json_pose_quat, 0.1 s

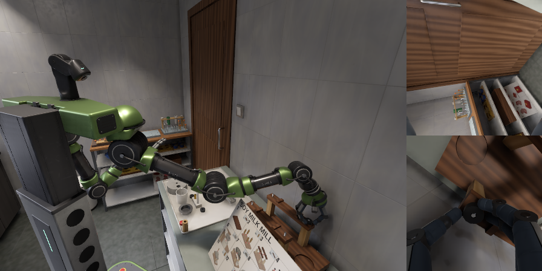R 382 -895 172, 0 0 -100, -10 99 0, 27, tips 0 -26 144, 12 13 145, -12 23 147. L 598 58 192, 90 -28 -33, -30 14 -94, 126, tips 0 103 127, 12 -102 129, -12 -102 129. Base. Camera -381 -786 805, 83 43 -36, 46 -89 -1
{"right": {"position": [0.382, -0.895, 0.172], "rotation": [0.001, 0.051, -0.999, 0.000], "gripper": 0.027, "thumb": [0.000, -0.026, 0.144], "index": [0.012, 0.013, 0.145], "middle": [-0.012, 0.023, 0.147]}, "left": {"position": [0.598, 0.058, 0.192], "rotation": [0.352, -0.468, 0.667, -0.461], "gripper": 0.126, "thumb": [0.000, 0.103, 0.127], "index": [0.012, -0.102, 0.129], "middle": [-0.012, -0.102, 0.129]}, "base": [0.000, 0.000, 0.000]}

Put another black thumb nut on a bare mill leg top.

{"right": {"position": [0.385, -0.896, 0.172], "gripper": 0.029, "thumb": [0.000, -0.029, 0.146], "index": [0.012, 0.016, 0.147], "middle": [-0.012, 0.018, 0.147]}, "left": {"position": [0.598, 0.058, 0.191], "rotation": [0.352, -0.469, 0.666, -0.461]}}
